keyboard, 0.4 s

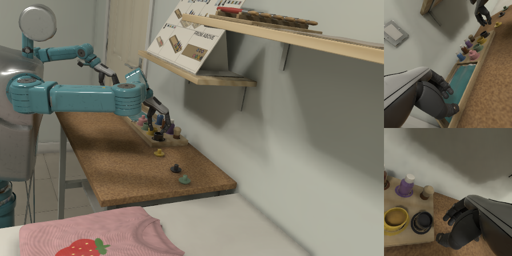R -74 480 1367, -1 100 1, 99 1 -11, 30, tips 16 24 124, 21 69 126, 4 69 125. L -354 441 1732, 18 98 -1, -98 18 3, 23, tips 15 -28 124, 21 -65 125, 4 -66 125. Base. Camera 563, 5 32 95, 99 -15 0

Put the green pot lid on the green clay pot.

R> d32 f8 s69 L> x1
